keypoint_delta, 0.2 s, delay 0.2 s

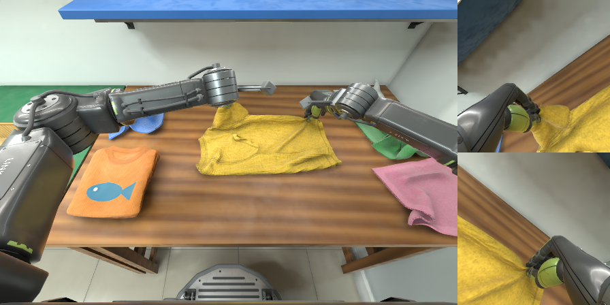R 271 444 506, 0 98 21, 0 -21 98, 0, tips 15 38 124, 22 50 126, 4 47 126, -13 47 121, -28 49 109. L -2 380 496, 0 96 29, 1 29 -96, 0, tips 15 -41 125, 22 -52 126, 6 -51 125, -13 -47 122, -27 -48 109. Base. Head 0 52. Camera 487, 0 78 62, 100 0 0

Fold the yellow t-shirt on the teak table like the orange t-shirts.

R500498485500497512500495512t505540478i496475487m501488493r500500500l500501500 L499499460500499504500499504t507458475i496526487m499512494r500500500l500500500 E501500
